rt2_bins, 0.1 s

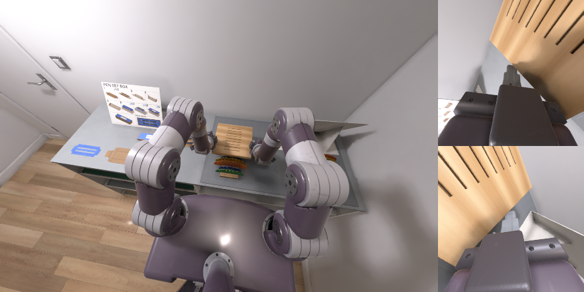R 527 -129 153, 78 5 -62, 60 -31 73, 0. L 531 127 154, 76 -5 -64, -63 -30 -72, 0. Base. Camera 14 10 865, 54 8 -84, 15 -99 0

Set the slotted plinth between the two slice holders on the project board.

0 118 128 128 128 128 128 255 117 128 128 128 128 128 254 128 128 128
